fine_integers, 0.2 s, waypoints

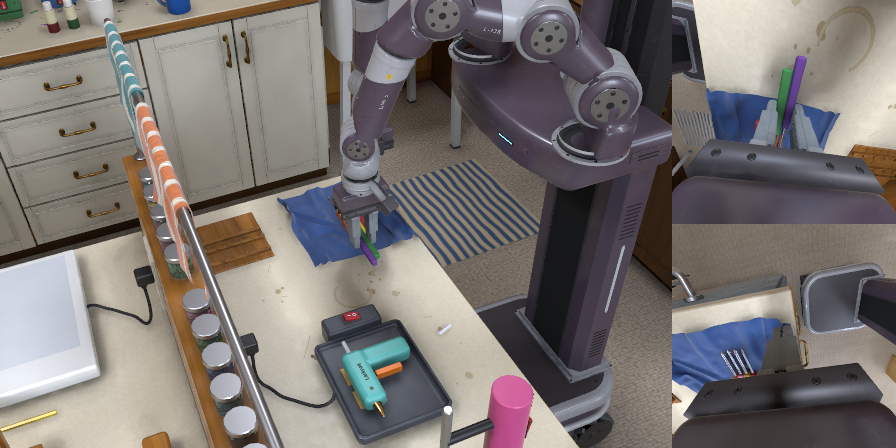R 326 -168 822, 1 0 -100, -100 -2 -1, 2. L 426 37 845, 0 1 -100, 100 2 0, 22. Base. Camera 823 1033 1780, -25 -72 -64, -93 36 -4
32592,-16832,82175,-22354,22011,-161,194,42610,3741,84454,-21945,-22325,-88,2225,0,0,0

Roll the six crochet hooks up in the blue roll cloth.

32579,-16837,82156,-22351,22010,-153,291,41729,-803,84472,-21977,-22373,11,1844,3,7,0
